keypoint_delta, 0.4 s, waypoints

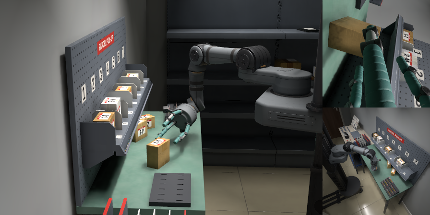R 17 604 1638, -47 18 -86, 71 -50 -49, 81. Camera 706, 0 29 96, 100 1 0

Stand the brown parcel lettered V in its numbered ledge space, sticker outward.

R479419464531588553512604518
